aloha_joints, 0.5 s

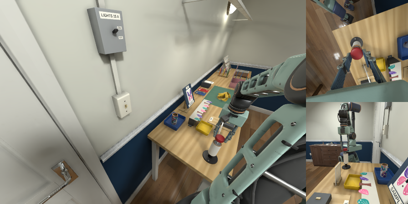R joints 83 16 41 110 -12 58 -164, 315 -317 208, 1 0 -100, 80 60 1, 42. Torso joints 351. Base. Camera 7 119 687, 82 -15 -56, -18 -98 0
[1.451, 0.282, 0.707, 1.920, -0.207, 1.013, -2.868, 0.31, 0.351, 0.000, 0.000, 0.000]

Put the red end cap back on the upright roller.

[1.435, 0.312, 0.692, 1.954, -0.234, 0.955, -2.846, 0.23, 0.351, 0.000, 0.000, 0.000]
